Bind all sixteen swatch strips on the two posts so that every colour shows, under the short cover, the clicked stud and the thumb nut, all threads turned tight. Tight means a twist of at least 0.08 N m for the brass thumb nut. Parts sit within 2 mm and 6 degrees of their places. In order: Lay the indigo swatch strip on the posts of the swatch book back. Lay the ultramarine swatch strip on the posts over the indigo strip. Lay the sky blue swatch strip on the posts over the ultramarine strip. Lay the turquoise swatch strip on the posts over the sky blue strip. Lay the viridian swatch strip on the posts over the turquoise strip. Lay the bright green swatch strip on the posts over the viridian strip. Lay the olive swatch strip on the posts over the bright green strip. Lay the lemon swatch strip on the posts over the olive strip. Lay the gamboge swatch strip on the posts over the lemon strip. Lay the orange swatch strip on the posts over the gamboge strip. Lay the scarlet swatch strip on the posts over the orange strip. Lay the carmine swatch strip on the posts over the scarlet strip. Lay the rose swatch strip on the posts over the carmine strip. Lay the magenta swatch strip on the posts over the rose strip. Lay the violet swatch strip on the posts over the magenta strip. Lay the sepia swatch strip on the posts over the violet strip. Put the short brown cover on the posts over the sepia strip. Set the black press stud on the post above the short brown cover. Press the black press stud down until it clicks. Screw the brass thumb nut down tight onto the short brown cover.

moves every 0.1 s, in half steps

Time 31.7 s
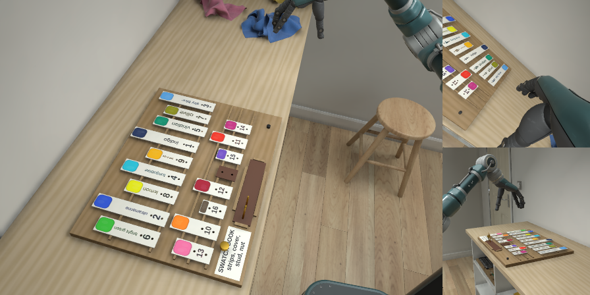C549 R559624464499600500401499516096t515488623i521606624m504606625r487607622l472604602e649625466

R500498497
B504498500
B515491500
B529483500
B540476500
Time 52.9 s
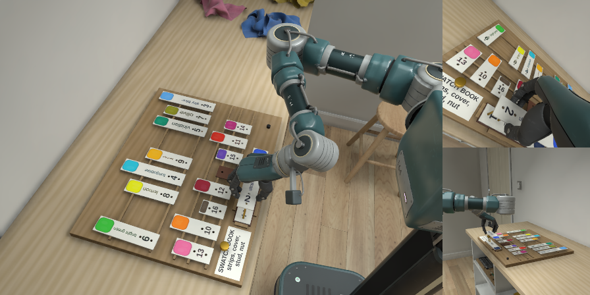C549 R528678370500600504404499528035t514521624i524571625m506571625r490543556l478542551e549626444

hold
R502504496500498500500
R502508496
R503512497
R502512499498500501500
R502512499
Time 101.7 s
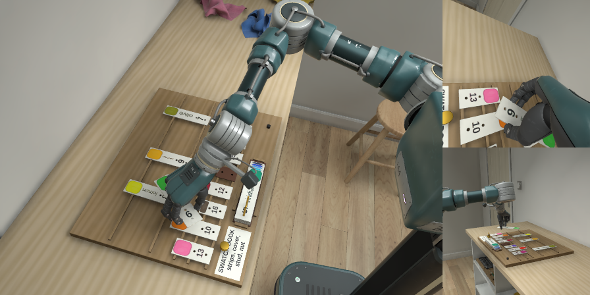C549 R496678358498600502415500448035t515521624i524571625m506571625r490541557l478541551e549609444

R614472538500574500500
R611474538502574499500
R606484535504572499500
R592496531504568499500e484494474
R569514521503556500500e479506465
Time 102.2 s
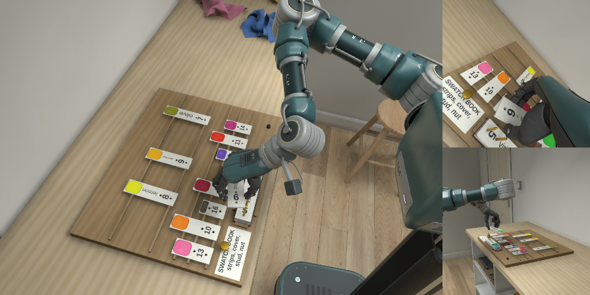C549 R520673367498600502400498502035t515521624i524571625m506571625r490542556l478542551e551606445

R544528513502542499500
R521528504503522497500
R507518499503510497500
R503508497502502499500t503519496r500501499
hold
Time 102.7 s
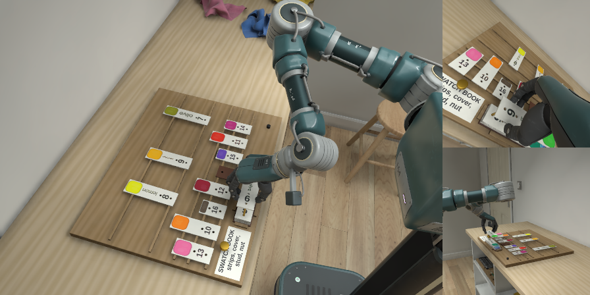C549 R528678369499600503404498528035t515521624i524571625m506571625r490542556l478542551e548610441

hold
hold
R500500497
R502504496502500499500
R502508496
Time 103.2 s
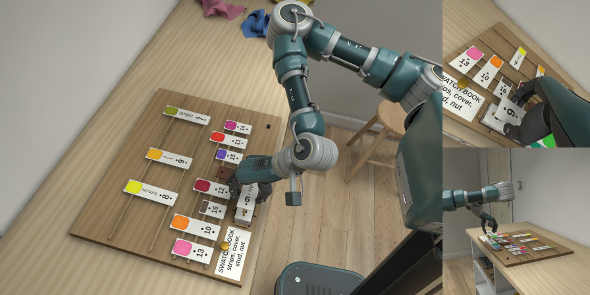C549 R528679369500600503404499527035t516521624i524571626m506571625r490543555l478542551e547610441

R502510496502498499500
R500510497
R503512497
R503512497
R503512497
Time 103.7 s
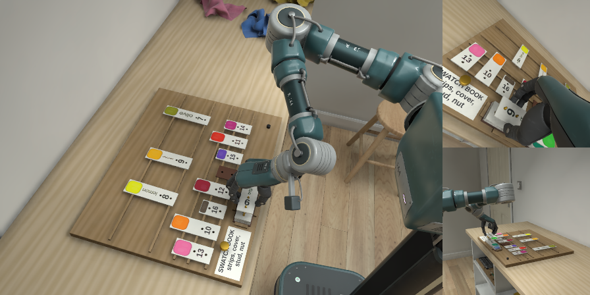C549 R528682369500600504404499527035t516521624i524571626m506571625r490543555l478542551e547612440

R500510497
R500512497
R502512499
R503512497
R502510499
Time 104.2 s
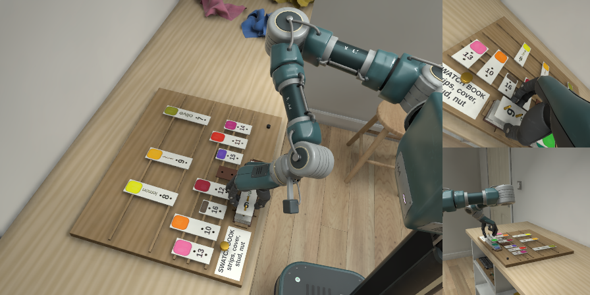C549 R528685369500600504404499526035t516521624i524571626m506571625r490543555l478542551e547614440

R500510497
R502512499
R503512497e499504496
R503512497e499504496
R502510496e499504498
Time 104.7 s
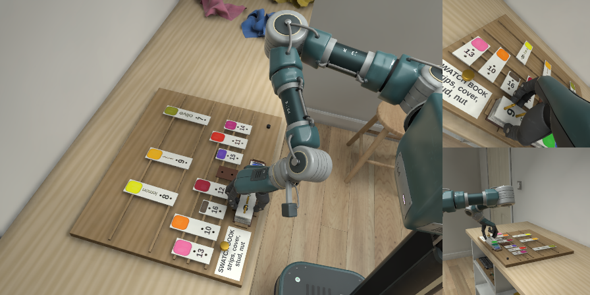C549 R528688369500600504404499527035t516521625i524571626m506571625r490543555l478542551e546615439

R502512499e500506500
R502510499
hold
R503502497
hold
Rt501518496m500492497
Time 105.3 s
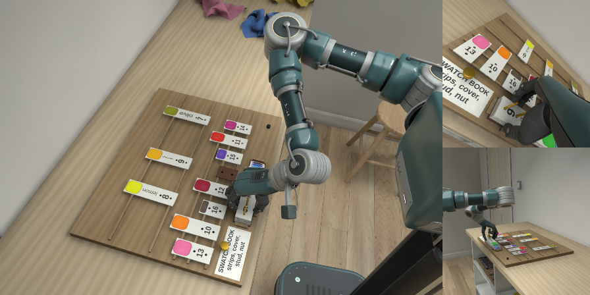C549 R528690369500600504404499527035t516521625i524571626m506571625r490543555l478542551e546616439

hold
Rt500513497i499493498m500494498
R500500497t500504500i500498500m500498500
R500502497t500499500i500501500m500501500
Rt500499500i500502500m500502500
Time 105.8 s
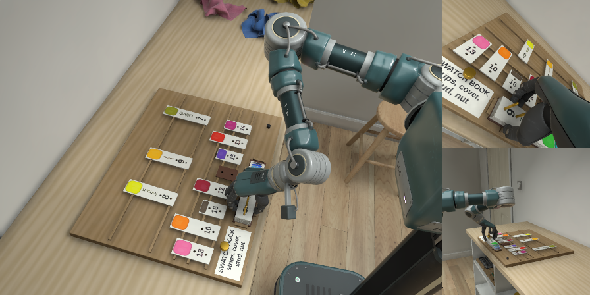C549 R528690369500600504404499527038t515519625i524572626m507572626r490543555l478542551e546617439

R503502497t500499500i500502500m500502500
Rt500498500i500503500m500502500
R503496497t500497500m500503500
R502488499t500499500i500503500r500499502l500499501
R502476499501496502500i500501500r500499504l500498504
R502456499500482500500m499500500r500498507l501497504
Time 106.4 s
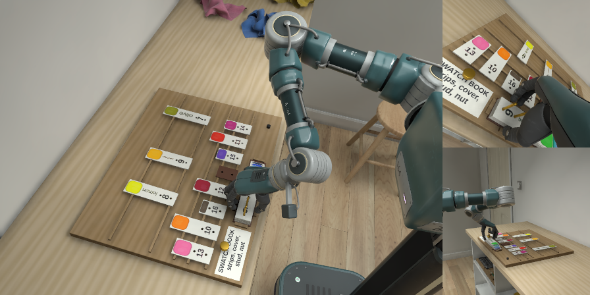C549 R528688369500600504403499526044t515517625i524576626m507576625r490542557l478541552e546615439

R500440503500468500500l501499505
R490434529499458498500i499500500
R479442556499452498500r500500502l500500503e586452608
R466470588497450500500r500500502e615474628
R458496607498448501500r500500502l500500502e627498618
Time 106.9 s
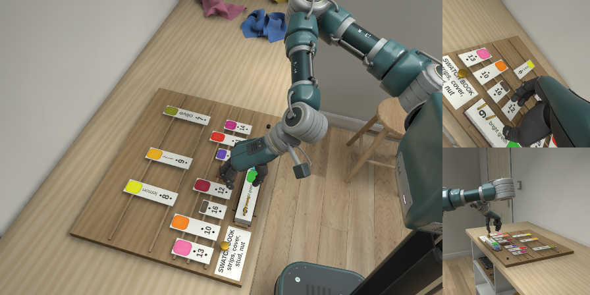C549 R524675379499600503401500490044t515517625i523576626m506576626r490541564l478539558e563605460

R453514616500448500500t500501500r500500502
R455516612500450500500
R459516601499452498500e582504547
R461514591500456500500l501499501e561490530
R463512587498460501500
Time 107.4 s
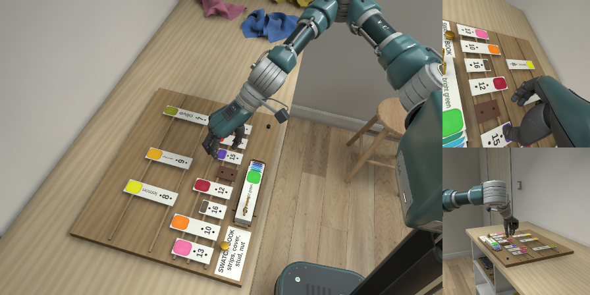C549 R514678405500600502412501453043t515518625i523576626m506576626r490540566l478540559e587606477

R464512586498462501500
R466510585500460500500e524546517
R464514592500456500500e509570511
R461518601500452500500
R460518603500450500500
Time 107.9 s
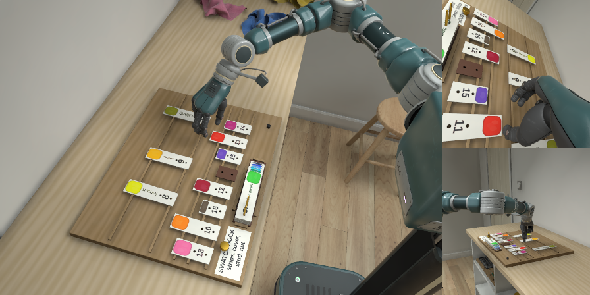C549 R504682432499600501437500423043t515518625i523576626m506576626r490540566l479539560e591616480

R461514594500448500500
R467520573500452500500
R478528552500458500500
R490528526501470502500
R499520508
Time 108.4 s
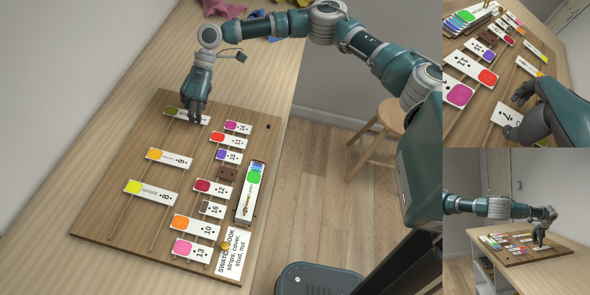C549 R496688449499600500470499405043t515518625i523576626m506576626r490540566l479539560e580623474

R503508500501496502500
R503502497
hold
hold
R500510497
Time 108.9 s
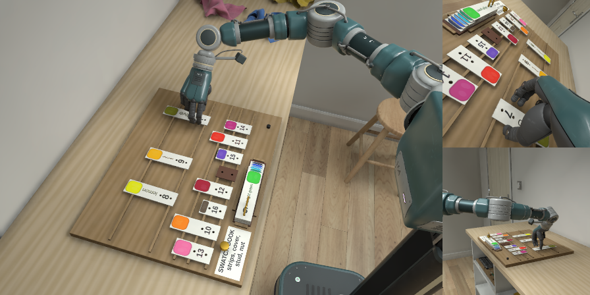C549 R496689449499600500472500404043t515518625i523576626m506576626r490540566l479539560e580624474

R502518499
R502520499
R502514499500500500500
hold
hold
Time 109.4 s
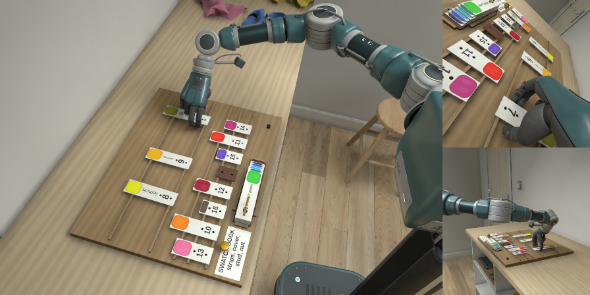C549 R496693449499600500472500404043t515518625i523576626m506576625r490540566l479539560e579626473

Rt500503500i500497500m500497500
Rt500506500i500494500m500495500
Rm500495500
Rt500506500i500494500m500495500
Rt500505499i500498499m500498499
Rt501512497i500495498m500496498r500500498l500501498
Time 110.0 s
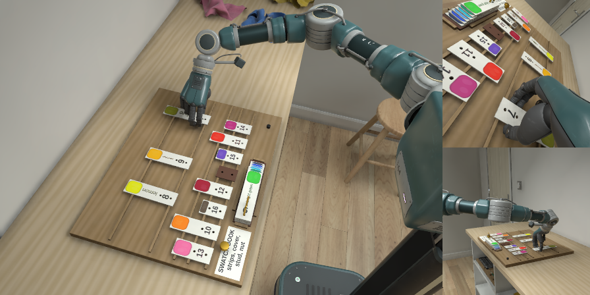C549 R496693449499600500472500404037t515519625i524571626m506572626r490540566l479539560e579626473

Rt501519495i499493498m500493497r500500497l500500497
Rt501520495i499492498l501500497
Rt501518496m500492498r500500497l501500497
R502492496i499491498r500500497e496492498
R503478495500504500500l500500498
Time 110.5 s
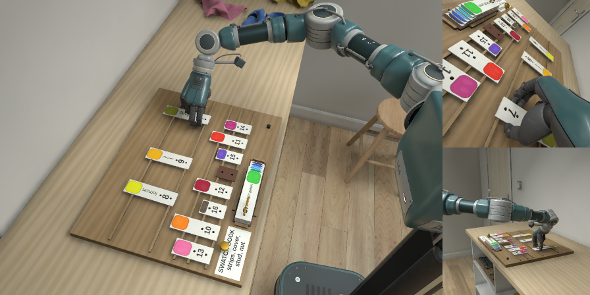C549 R496693449499600500472500404035t515521624i523571625m506572625r490540561l479539555e579625473

R504458489500516500500r500500497l500500498
R510446481501530502500
R524450450501542502500r500501497l500501498
R535464417501548502500
R542476396500552500500
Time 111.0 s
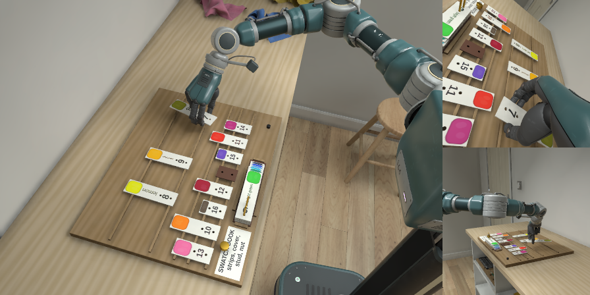C549 R501682438499600501443500418035t515521624i523571625m506572625r491541558l479540552e589619479

R543482392500552500500r499501499l500501499e529464510
R543486398498548501500
R540488403498544501500
R539488409500544500500r500501499l500501499
R539490406500546500500
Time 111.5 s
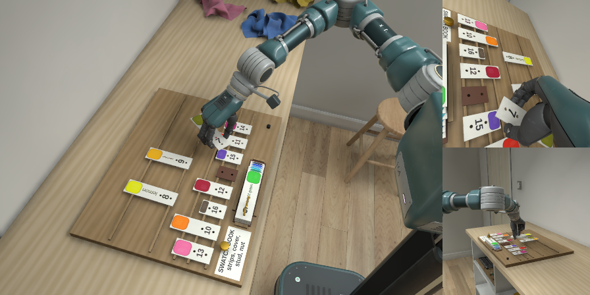C549 R511679413499600502415500447035t515521624i523571625m506572625r490542556l478542551e591611479

R540488403500546500500
R541488399500550500500
R540486395500552500500
R541486392498554501500
R540486395500552500500
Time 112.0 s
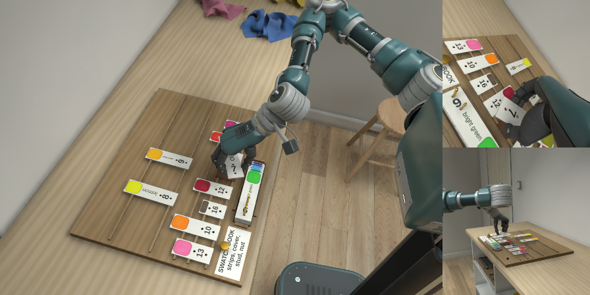C549 R521676387499600502401499488035t515521624i523571625m506572625r490542556l478542551e573611469

R541488399501552502500
R537492410501550502500
R530504429501546502500
R520512452502536499500e444512416
R511516476502520499500e471508452
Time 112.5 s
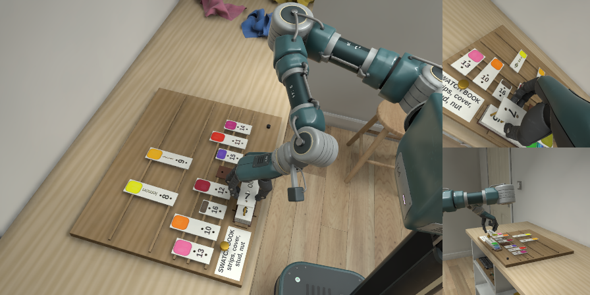C549 R528677369499600503403499525035t515521624i523571625m506572625r490542556l478542551e549613444

R505514493500508500500
R503508500500502500500
hold
hold
hold
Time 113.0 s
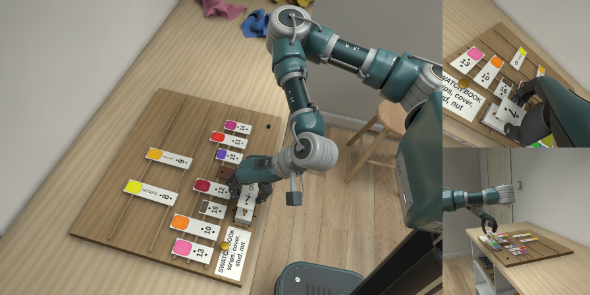C549 R528678369500600503404499527035t515521624i523571625m506572625r490542556l478542551e548613442

hold
R500500497
R502504496502500499500
R502508496504500499500t503518496m499491497
R502510496
R502510496
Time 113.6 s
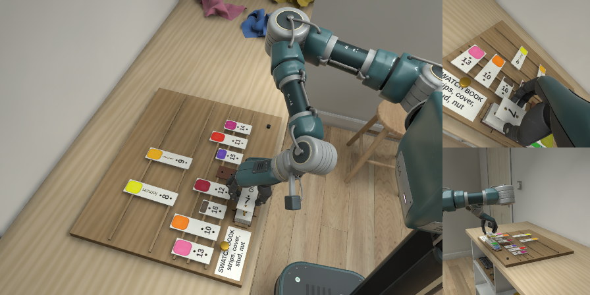C549 R528680369500600505404499527035t516521624i523571625m506571625r490542556l478542551e547614440

R503512497
R502512499
R502512499t500518496
R500498497
hold
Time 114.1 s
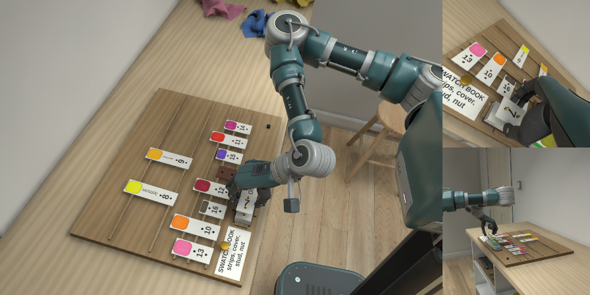C549 R528681369500600505404499527035t516521624i523571625m505571625r490542556l478542551e547616440

hold
hold
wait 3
R502500499497500500500
R502500499496498501500
R502502499496498501500
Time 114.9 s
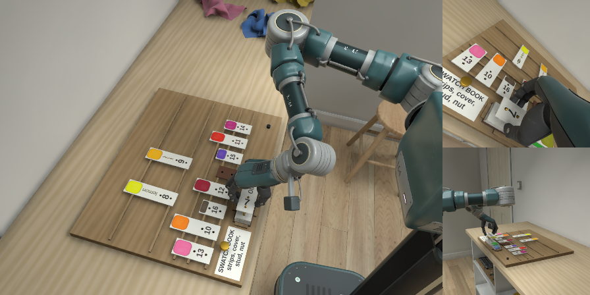C549 R528681369500600503404499526035t515521624i523571625m505571625r490542556l478542551e547616441

R502508499
R503510497
R503512497
R503512497
R502512499
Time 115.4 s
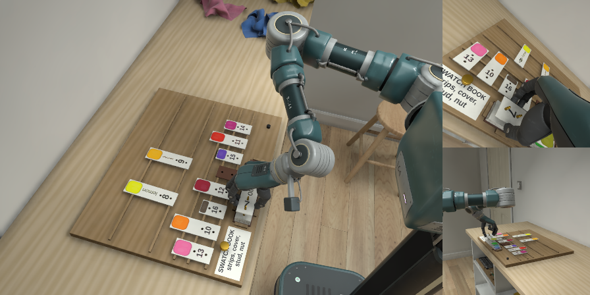C549 R528684369500600502403499526035t515521624i523571625m505571625r490542556l478542551e547617442

R500512497
R500512497
R503512497
R503510497
R503510497
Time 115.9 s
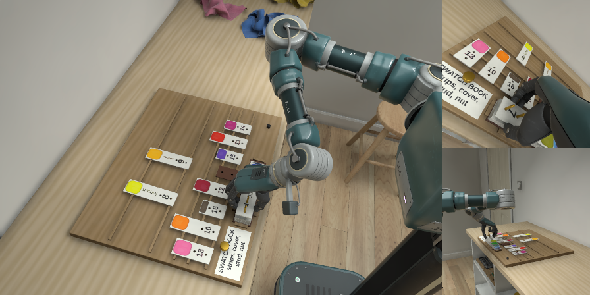C549 R528687369500600502403499526035t515521624i523571625m505571625r490542556l478542551e547620441

R500512497
R502510499
hold
hold
hold
R500502497t500511498i500495499m500495499
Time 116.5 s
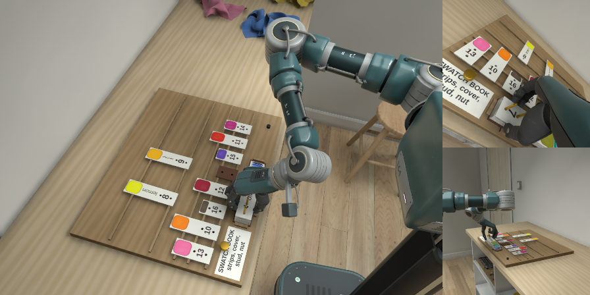C549 R528689369500600502403499526035t515521624i523571625m505571625r490542556l478542551e547621441

Rt500502500i500499500m500499500
R503502497t500499500i500501500m500501500
R503502497t500499500i500502500m500501500
Rt500498500i500502500m500502500
R503498497i500502500m500502500
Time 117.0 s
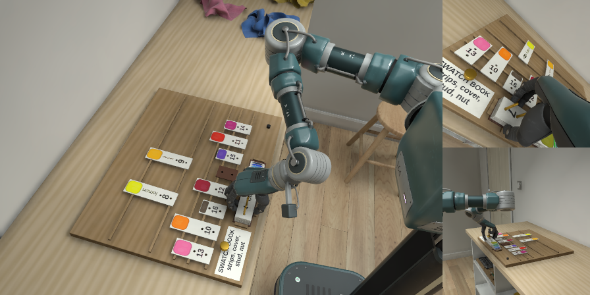C549 R528689369500600502403499526040t515519625i524573625m506573625r490542556l478542551e547621441

R503488497500498500500
R502476499500496500500m500501500r500498502l500499501
R500456497500484500500i500501500m500501500r500498506l500499503
R496440498500468500500l500499505e522448536
R477432503500450500500m501501500l501499504e540438558
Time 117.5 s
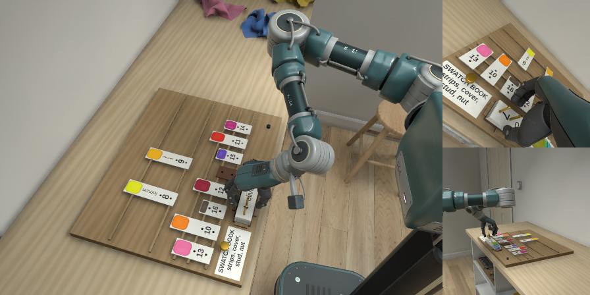C549 R528682368500600502401499515043t515518625i524575625m506575625r490540561l478541554e549615445

R454438507499438498500r500500502e553446568
R425464510499430498500r500500502l500500502e553472565
R406496512499428498500r500500502l500500502e542496551
R399520515498430501500r500500502e527508533
R402530516498432501500r500500502l500500501e509506511
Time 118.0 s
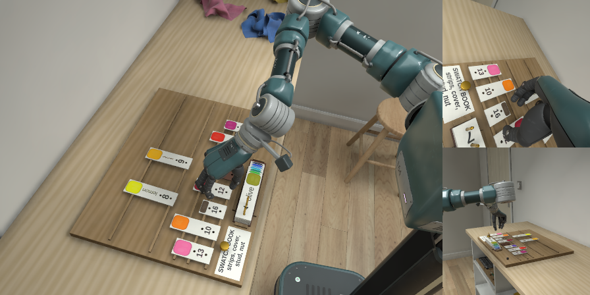C549 R509675372500600502410501457043t515518625i524575625m507576625r490540564l478540558e560609458

R411528514498438501500r500500502l500500501e494498492
R419524512498444501500
R425522510498448501500
R428522510498450501500l501499501
R428522510498448501500
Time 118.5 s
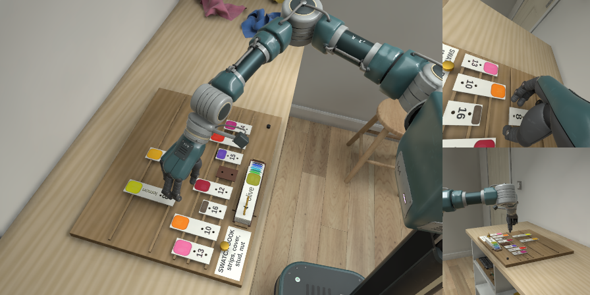C549 R488681375500600501441500419043t515518625i524575625m507576625r490540566l478540559e556613453

R438528509500448500500e471594459
R453536505500454500500
R471538503498466501500
R487524500500482503500
R500514500501492502500
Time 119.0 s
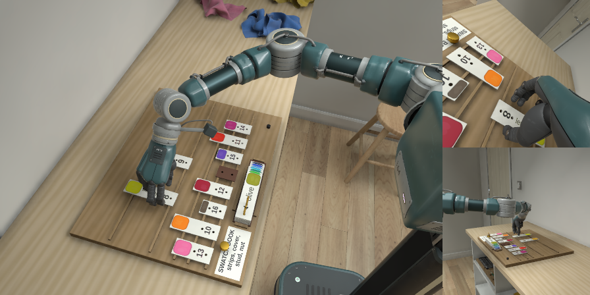C549 R477689377500600500471500404043t515518625i524575625m507576625r490540566l479539560e550629444

R503504497501498502500
hold
hold
hold
R502508499
R502518499
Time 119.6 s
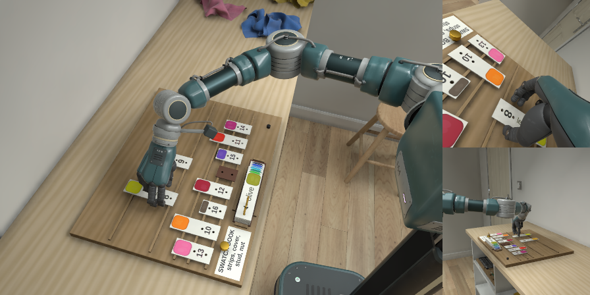C549 R477690377499600500471500404043t515518625i524575625m507576625r490540566l479539560e550630444

R503522497
R503516497
hold
R502502499
hold
hold
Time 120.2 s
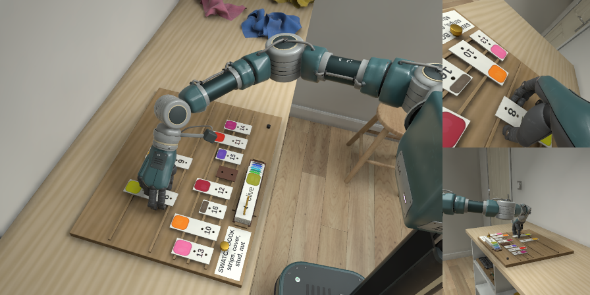C549 R477693377499600500471500404043t515518625i524575625m507576625r490540566l479539560e550632443

Rt500505500i500496500m500495500
hold
Ri500496500m500495500
Rt499501500i500496500m500499500
Rt500502499i500499500
Rt500509499i500498500m500496499r500500499l500500499
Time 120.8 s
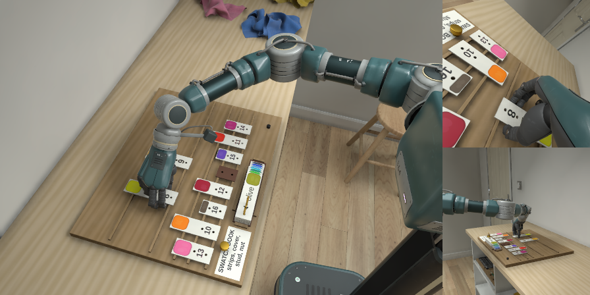C549 R477693377499600500471500404038t515518625i524571625m507572625r490540566l479539559e550632443

Rt501516497i499495499m499493498r500500497l500500497
Rt501520496i499493498m499492497l501500497
R503496497r500500497
R502486499500502500500i499491498m500491497r500500497l501501498
R506468498500510500500l500500498
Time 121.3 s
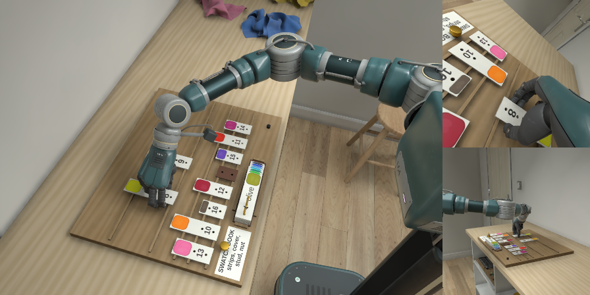C549 R477692377500600500470500404035t515521624i523571625m506571625r490540562l479540556e550632444

R512450495500524500500r500500497l500500498e512458527
R526444494501538502500r500500497l500500498e519438539
R548454492501548502500e524422545
R565466488501554502500r500501497l500501498
R571476486500556500500e527438533
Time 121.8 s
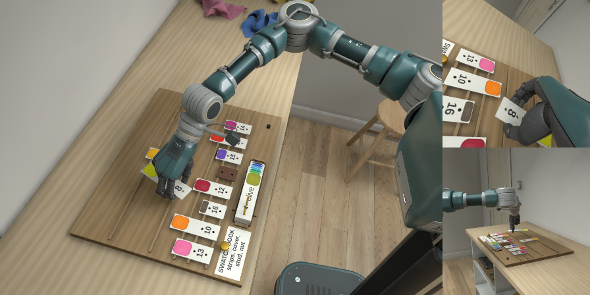C549 R487681376498600501437500422035t515521624i523571625m506571625r490540558l479540553e555615453

R570476484499554498500e523466525
R571482486499556498500r499501499l500501499e518486519
R575480485500560500500e510494510
R580476484500566500500
R586474482502570499500m500491498r500502499
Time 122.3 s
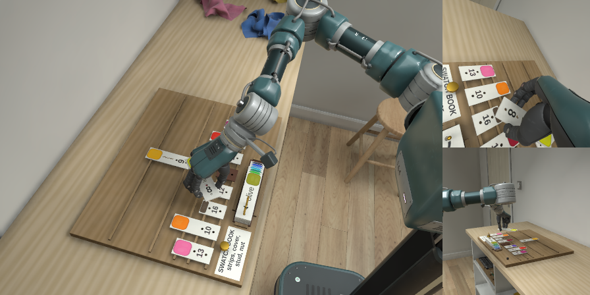C549 R506676373499600501407499464035t515521624i523571625m506571625r490542557l478541551e559610457

R589478482502572499500
R590484481503574500500e461490452
R587496483503570500500e455496441
R570512487503558500500e458508442
R548526492502542499500e468520448
